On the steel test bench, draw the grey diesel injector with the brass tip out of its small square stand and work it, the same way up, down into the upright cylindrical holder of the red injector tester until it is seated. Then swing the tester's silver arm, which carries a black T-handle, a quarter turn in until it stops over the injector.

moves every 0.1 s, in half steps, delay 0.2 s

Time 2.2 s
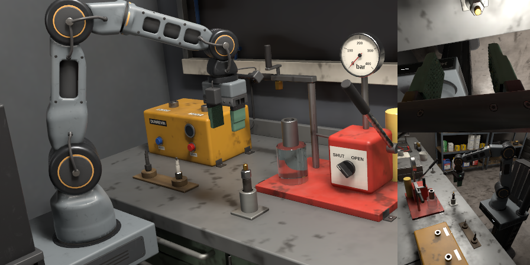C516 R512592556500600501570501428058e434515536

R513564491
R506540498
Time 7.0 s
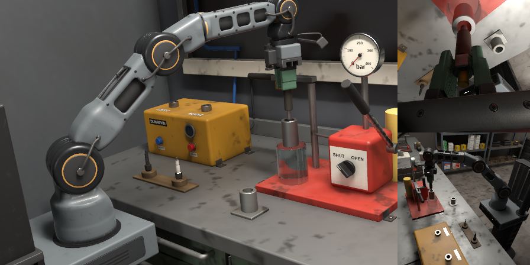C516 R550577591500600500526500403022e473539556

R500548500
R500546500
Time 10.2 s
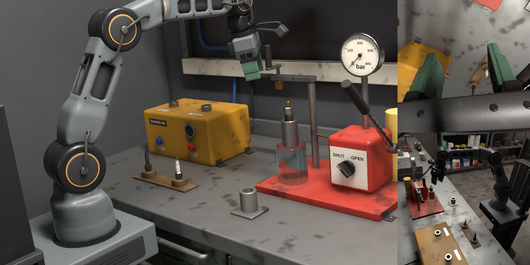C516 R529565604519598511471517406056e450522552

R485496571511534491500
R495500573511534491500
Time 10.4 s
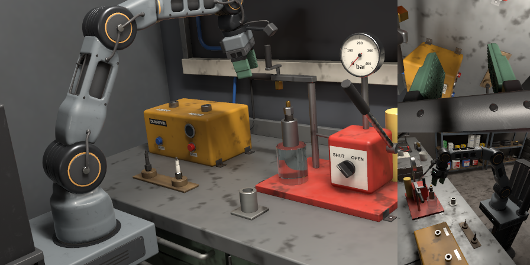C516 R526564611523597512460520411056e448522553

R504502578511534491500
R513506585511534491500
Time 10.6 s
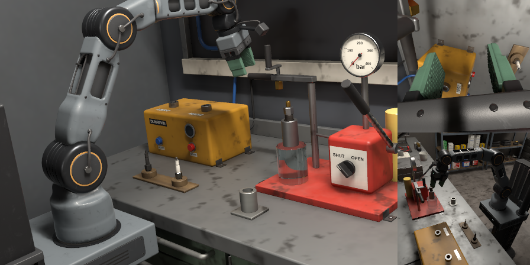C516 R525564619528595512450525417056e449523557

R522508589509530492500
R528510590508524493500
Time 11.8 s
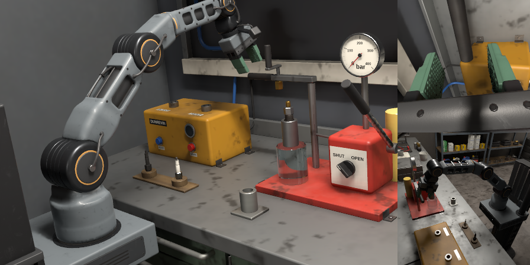C516 R532568644537592511433535434050e460541576

R520550504
R517544504
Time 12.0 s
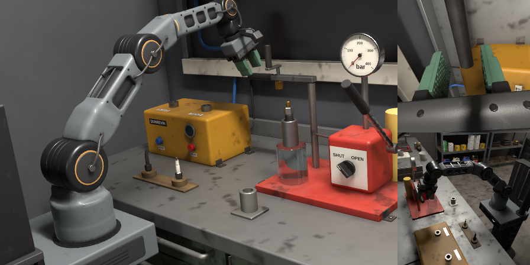C516 R534572644537592511433534434033e461541576

R511530504
R506516500
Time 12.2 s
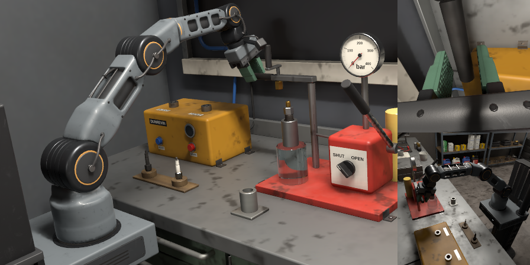C516 R536577645536592511433534434033e462543577

hold
hold
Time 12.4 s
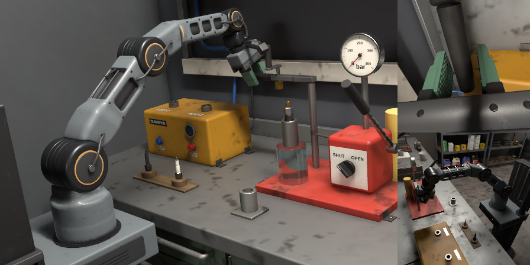C516 R537579645536592511433534434033e462543577

R500500500500498500467
hold
hold
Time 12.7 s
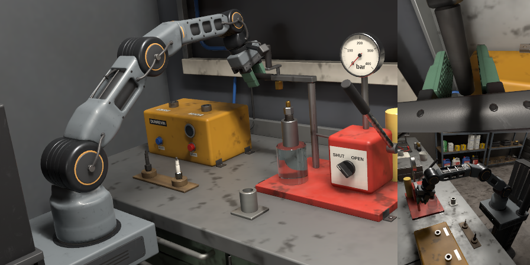C516 R537579645537592511433534434033e462543577

R500498500
hold
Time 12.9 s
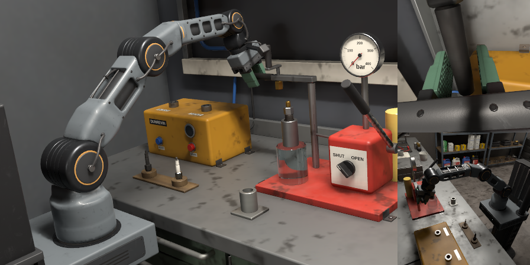C516 R537579645536592512434534433030e462543577

hold
R500500500500500500500
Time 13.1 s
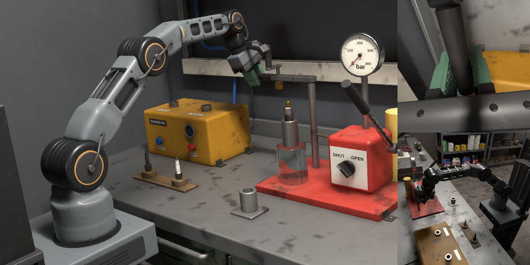C516 R537579645536592512434534433020e462543577

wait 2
R487498488500488500500
R474498473500476500500
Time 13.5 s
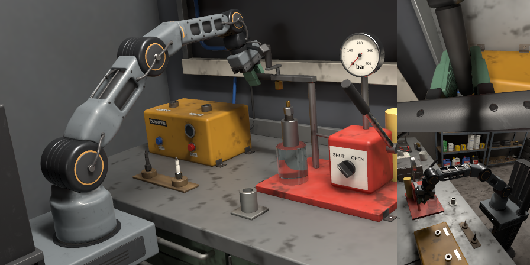C516 R537579645536592512434534433020e462543577

R462498456500464500500
R461498449498462501500
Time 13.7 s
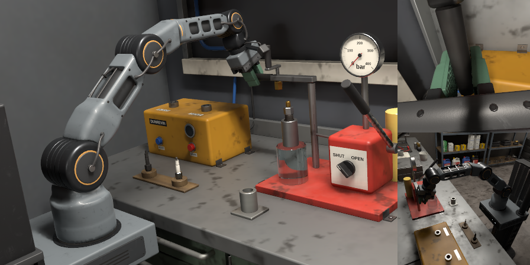C516 R534579642536592515439535429020e459538573

R463498445498460501500
R466498442498460501500
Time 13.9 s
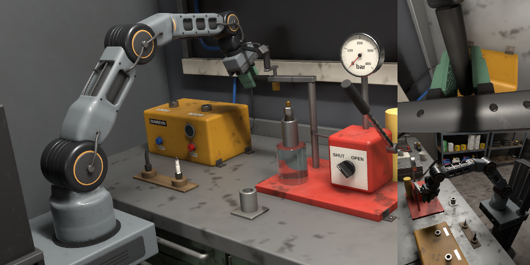C516 R530579637533592520450535421020e455531567

R472498440498460501500
R476498439497460500500
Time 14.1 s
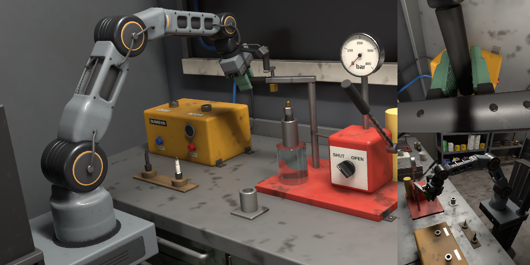C516 R526579631530592525462535415020e451526561

R480498438497460500500
R486498435497460500500
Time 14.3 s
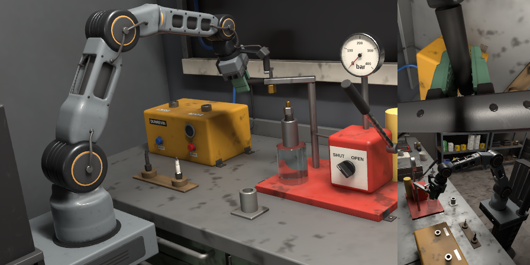C516 R524579625526592529474535410020e448523555

R490498434497460500500
R495498433497460500500
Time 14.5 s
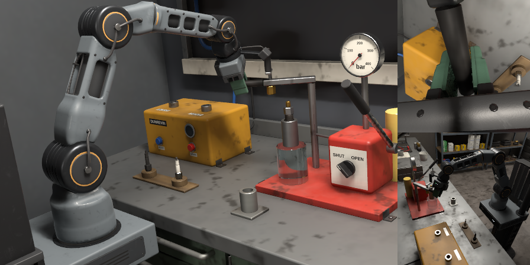C516 R522579618521592532488535407020e446521551

R500498433497460500500
R505498435497460500500
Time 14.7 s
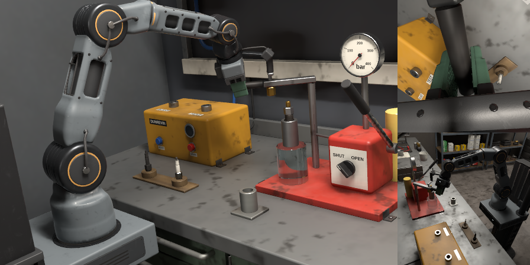C516 R521579611517592535501535406020e444519547

R510498435497460500500
R515498434497460500500
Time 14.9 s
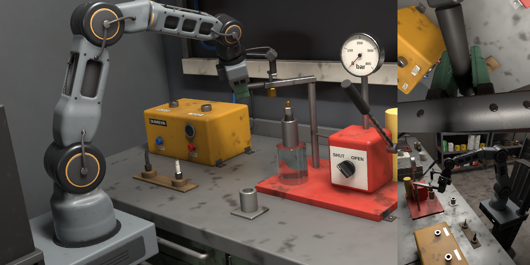C516 R522579604512592537515535408020e444519545

R519498436499460498500
R523498438499460498500
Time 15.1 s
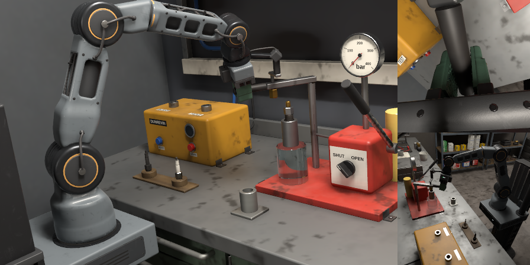C516 R523579598506592538528535410020e445519543

R530498440500460500500
R532498443500460500500
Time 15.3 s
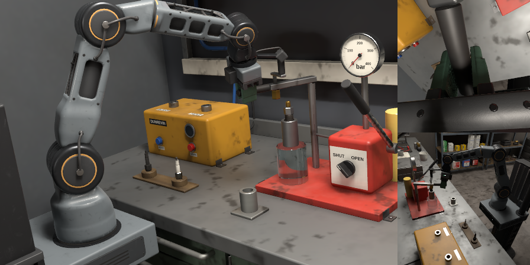C516 R525579591501592538541535415020e447519542

R535498449500462500500
R534498454499466498500
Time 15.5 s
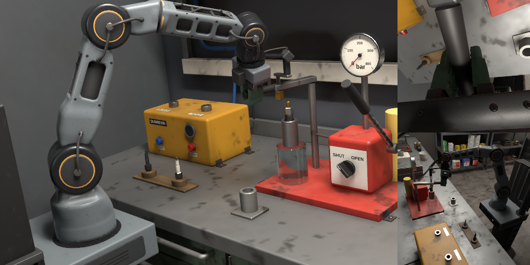C516 R529579585495592538552535422020e451521541

R529500467499474498500
R521500479499482498500
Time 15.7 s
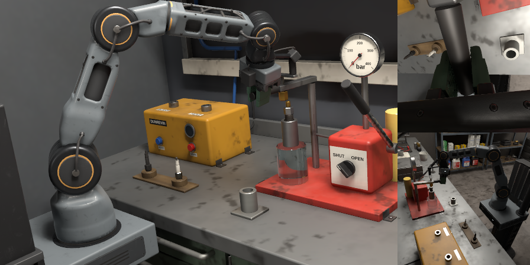C516 R532579580490592537562535430020e456523541

R511500491500490500500
hold
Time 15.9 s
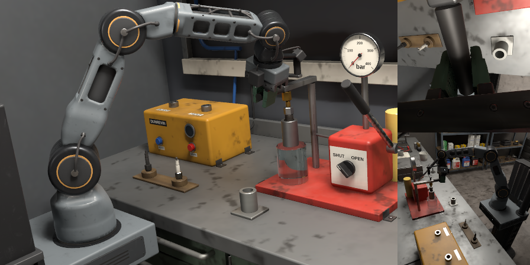C516 R534579577488592536567535434020e458524541

hold
R504500499500496500514
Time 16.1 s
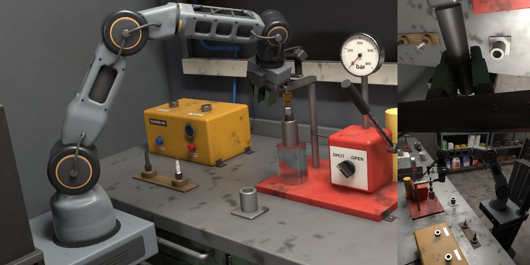C516 R534579577488592536567535434020e459524541

hold
hold
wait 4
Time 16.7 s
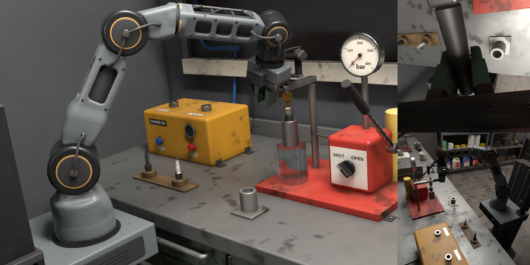C516 R534579577488592536567535434020e459524541

R503500497
hold
